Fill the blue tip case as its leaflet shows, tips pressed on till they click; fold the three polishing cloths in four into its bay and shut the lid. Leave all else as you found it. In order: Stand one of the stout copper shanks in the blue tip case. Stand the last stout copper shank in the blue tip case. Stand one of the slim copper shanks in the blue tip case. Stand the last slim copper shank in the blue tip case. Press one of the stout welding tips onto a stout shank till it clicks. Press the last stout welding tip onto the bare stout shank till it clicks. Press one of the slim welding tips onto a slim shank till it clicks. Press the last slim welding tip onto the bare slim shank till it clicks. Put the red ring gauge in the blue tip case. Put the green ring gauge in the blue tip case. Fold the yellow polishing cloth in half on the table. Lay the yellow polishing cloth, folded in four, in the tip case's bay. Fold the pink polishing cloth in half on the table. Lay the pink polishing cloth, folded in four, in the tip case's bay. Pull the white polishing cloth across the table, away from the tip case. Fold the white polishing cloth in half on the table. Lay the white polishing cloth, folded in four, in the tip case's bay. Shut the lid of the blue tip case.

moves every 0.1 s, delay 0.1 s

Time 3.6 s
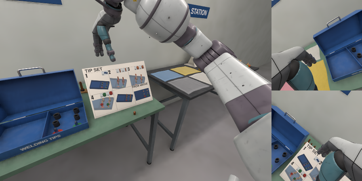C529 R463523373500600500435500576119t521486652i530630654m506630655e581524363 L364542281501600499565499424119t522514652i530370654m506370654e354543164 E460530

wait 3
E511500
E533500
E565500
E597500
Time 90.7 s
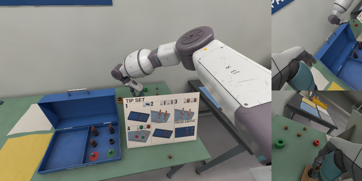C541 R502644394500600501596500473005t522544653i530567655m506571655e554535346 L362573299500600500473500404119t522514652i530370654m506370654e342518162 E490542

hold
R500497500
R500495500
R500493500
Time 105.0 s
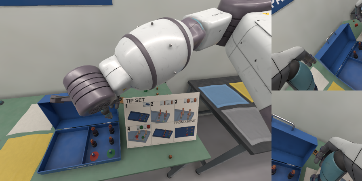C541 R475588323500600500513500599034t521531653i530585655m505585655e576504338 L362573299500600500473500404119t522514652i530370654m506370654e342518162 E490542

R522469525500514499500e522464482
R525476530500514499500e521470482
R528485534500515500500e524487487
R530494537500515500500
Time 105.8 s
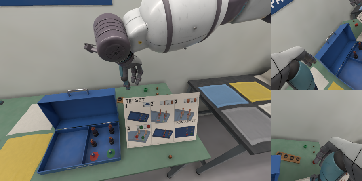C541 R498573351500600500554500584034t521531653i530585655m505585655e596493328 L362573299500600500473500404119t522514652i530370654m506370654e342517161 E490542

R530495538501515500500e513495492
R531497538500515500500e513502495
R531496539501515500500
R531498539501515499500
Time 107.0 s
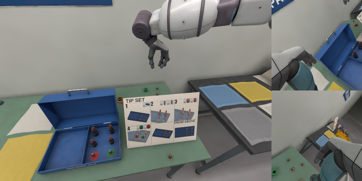C541 R533577399500600499593500536034t521531653i530585655m505585655e602501329 L362573299500600500473500404119t522514652i530370654m506370654e342518162 E490542

R525517538501514500500
R523519535501514499500
R517527526501512498500
R509536516501509498500e485518511
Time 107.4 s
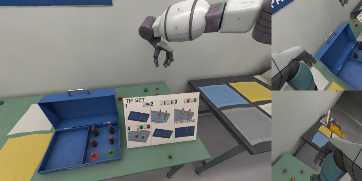C541 R544584414500600499599500516034t521531653i530585655m505585655e598508333 L362573299500600500473500404119t522514652i530370654m506370654e342518162 E490542

R503544507500507498500
R500547503500506497500
R499549500500505497500
R500549500500505498500
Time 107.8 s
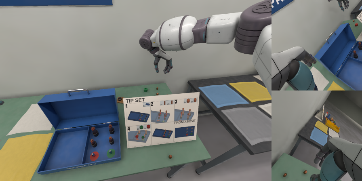C541 R547604419504600498600496503034t521531653i530585655m505585655e590520339 L362573299500600500473500404119t522514652i530370654m506370654e342518162 E490542

R500549500
R500549500500501499500
R500544499
R500538500
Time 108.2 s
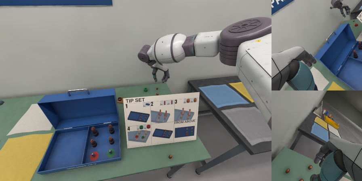C541 R547623419505600497600495499034t521531653i530585655m505585655e587529341 L362573299500600500473500404119t522514652i530370654m506370654e342518162 E490542

R500526500
R500516499
R500507500
hold
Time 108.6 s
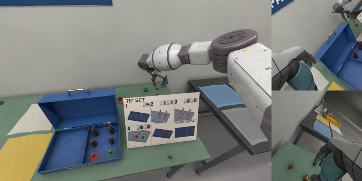C541 R547635419506600498600494499034t521531653i530585655m505585655e585536342 L362573299500600500473500404119t522514652i530370654m506370654e342518162 E490542

hold
hold
R500502500
R500505500
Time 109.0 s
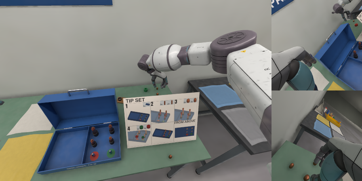C541 R547635419506600498600494499034t521531653i530585655m505585655e585536342 L362573299500600500473500404119t522514652i530370654m506370654e342518162 E490542

R500511499500501500500
R500515499
R500519499
R500521500
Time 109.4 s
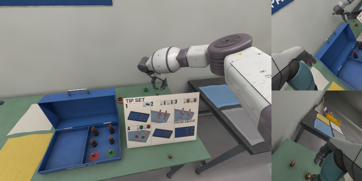C541 R547640419505600498600494498034t521531653i530585655m505585655e584539342 L362574299500600500473500404119t522514652i530370654m506370654e342518162 E490542

R500522500
R500522499501500501500
R500520499
R500517500
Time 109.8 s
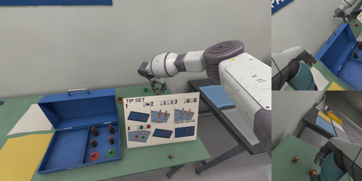C541 R547651419505600498600495498034t521531653i530585655m505585655e582545343 L362573299500600500473500404119t522514652i530370654m506370654e342518162 E490542

R500512500
R500507500
hold
hold
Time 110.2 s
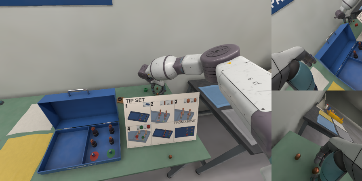C541 R547654418505600498600495498034t521531653i530585655m505585655e581547343 L362573299500600500473500404119t522514652i530370654m506370654e342518162 E490542

hold
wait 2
R499501500
R499502500
R500503500
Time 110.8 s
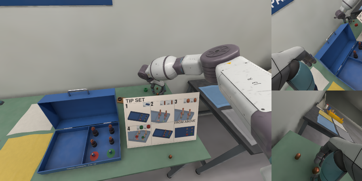C541 R547655418505600498600495498034t521531653i530585655m505585655e581547343 L362573299500600500473500404119t522514652i530370654m506370654e342518162 E490542

R500503500
R500503500
R500503500
R500503500499500499500
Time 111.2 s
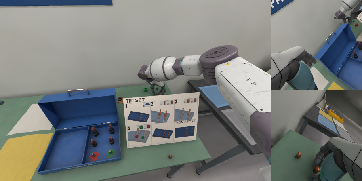C541 R547656419505600498600495498034t521531653i530585655m505585655e581548343 L362573299500600500473500404119t522514652i530370654m506370654e342518162 E490542

R500503500
R500503500
R500500500
R501500500
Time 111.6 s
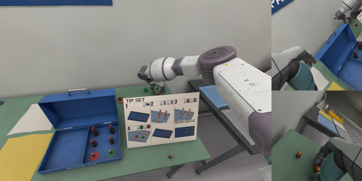C541 R547656419505600498600495498033t522531653i530585655m505585655e580549343 L362574299500600500473500404119t522514652i530370654m506370654e342518162 E490542

hold
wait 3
Rt500503500i500497500m500496500
Rt500505500i500495500m500494500
hold
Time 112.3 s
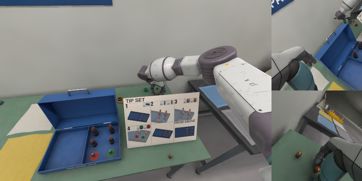C541 R547656418505600498600495498033t521531653i530585655m505584655e580549343 L362573299500600500473500404119t522514652i530370654m506370654e342518162 E490542

Rt500504500i500495500m500494500
Rt500503500i500495500m500494500
Rt500503500i500495500m500494500
Rt500504500i500495500m500494499
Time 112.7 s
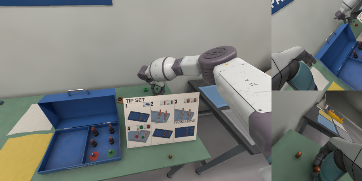C541 R547656418505600498600495498021t522536653i530578655m505576655e580549343 L362573299500600500473500404119t522514652i530370654m506370654e342518162 E490542

Rt500504500i500495500m500494499
Rt500504500i500495500m500494500
Rt500499500i500495500m501500500
hold
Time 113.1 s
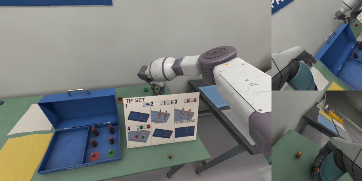C541 R547656418505600498600495498012t522539653i530572655m505570655e580549343 L362573299500600500473500404119t522514652i530370654m506370654e342518162 E490542

Rt500506499i500497499m501497499
Rt501512497i500496498m500495498
Rt501513497i500496498
Ri500495498m500495498
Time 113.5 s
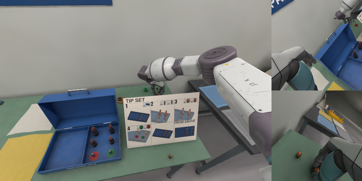C541 R547656418505600498600495498011t522539653i530570655m506570655e580549343 L362573299500600500473500404119t522514652i530370654m506370654e342518162 E490542

hold
hold
R500499500
R500497500
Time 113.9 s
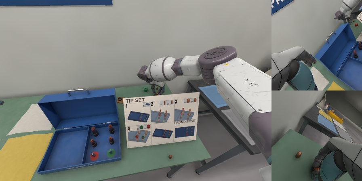C541 R547656418505600498600495498010t522540653i530570654m506570655e580549343 L362573299500600500473500404119t522514652i530370654m506370654e342518162 E490542

R500494500
R500492500
R500490500
R500489500
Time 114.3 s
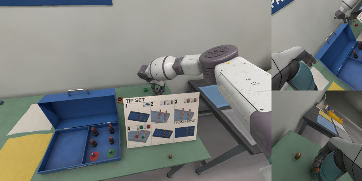C541 R547654418505600498600495498010t522540653i530570654m506570655e581547343 L362573299500600500473500404119t522514652i530370654m506370654e342518162 E490542

R500489500
R500491500
R500494500
R500496500
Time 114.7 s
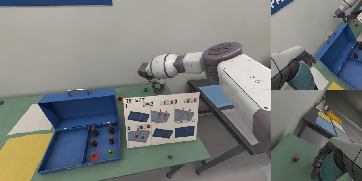C541 R547650418505600498600495498010t522540653i530570654m506570655e582545343 L362573299500600500473500404119t522514652i530370654m506370654e342518162 E490542

hold
hold
hold
R500496500
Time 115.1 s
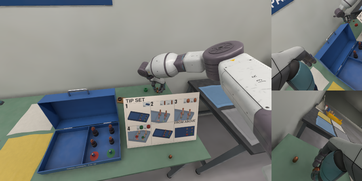C541 R547649418505600498600495498010t522540653i530570654m506570655e582544343 L362573299500600500473500404119t522514652i530370654m506370654e342518162 E490542

R500489500
R500478500
R500469499
R500461500
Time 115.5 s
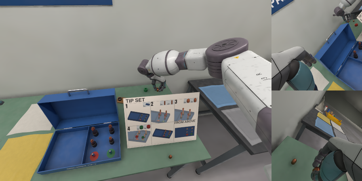C541 R547642418505600498600495499010t522540653i530570654m506570655e583542342 L362573299500600500473500404119t522514652i530370654m506370654e342518162 E490542

R500457500
R500455500500499501500
R500455499i500495498m501494497
R501455498500498501500e510472494
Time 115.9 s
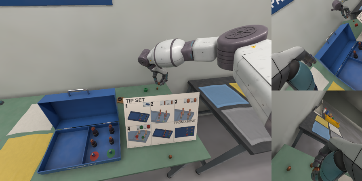C541 R547624418505600498600495499010t522540653i530570654m506570655e588532341 L362574299500600500473500404119t522514652i530370654m506370654e342518162 E490542

R500455497500497501500t500512497i499494498
R500454497500497502500t500513496m500493497
R500455497500497502500t500512497m500494498
R500454497500496502500t500510498i500495499
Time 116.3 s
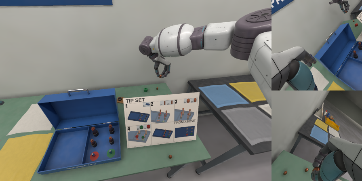C541 R547605417502600499600498503009t523540653i530570654m506570655e593521338 L362574299500600500473500404119t522514652i530370654m506370654e342518162 E490542

R499456497500496502500
R496459493500495501500t500510497
R491465488500493501500
R483474479500490501500
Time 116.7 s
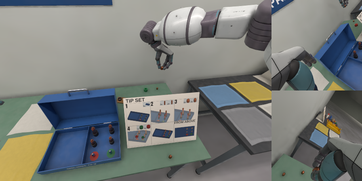C541 R545585414500600500599500512010t523540653i530570655m506570655e599510333 L362574299500600500473500404119t522514652i530370654m506370654e342518162 E490542

R478482472500487500500t500512497i500494498e509484491
R474487468500485500500t499511497i500495498e507485492
R472487467500484500500t500512497i499494498e506485492
R472488466499484500500t500514496i499493497m501493497
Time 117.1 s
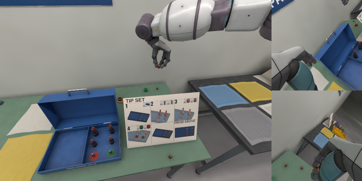C541 R536579403500600501595500530009t522540653i530570655m506570655e602505330 L362573299500600500473500404119t522514652i530370654m506370654e342518162 E490542

R473489466499484500500
R473488466499484501500
R472488466499485501500
R472490466499485500500
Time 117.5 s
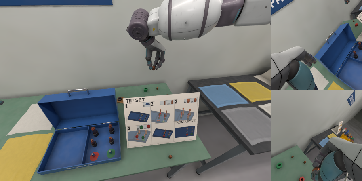C541 R524574388500600501586500552009t523540653i530570654m506570655e604500328 L362573299500600500473500404119t522514652i530370654m506370654e342518162 E490542

R471493467499484500500
R470497467499484501500e494492499
R470500467499485501500e491491500
R469502467499485500500
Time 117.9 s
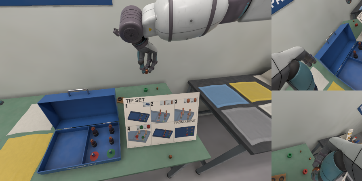C541 R512572374500600501572500570009t523540653i530570654m506570655e602496327 L362573299500600500473500404119t522514652i530370654m506370654e342518162 E490542

R469503467500485500500
R469504467500485501500
R469503467499485501500t499513496i500494498
R469503467499485500500t499511497i500495499
